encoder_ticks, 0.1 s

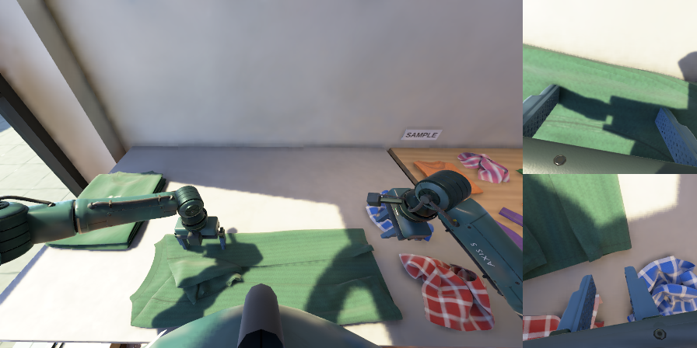R joints 12 46 -9 118 -136 100 -64, 423 -331 938, 27 -1 -96, 96 0 27, 34. L joints 66 39 -97 94 69 -70 -121, 438 179 818, 0 0 -100, 0 -100 0, 109. Torso joints 466. Base. Head 0 41. Camera 113 0 1402, 75 0 -66, 0 -100 0
2180,2568,1941,3392,502,3182,1321,34,2797,2495,948,3114,2831,1253,676,109,466,0,0,2048,2047,2519

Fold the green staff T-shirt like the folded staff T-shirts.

2180,2568,1941,3391,501,3182,1321,34,2799,2485,952,3091,2839,1254,660,109,466,0,0,2048,2047,2519
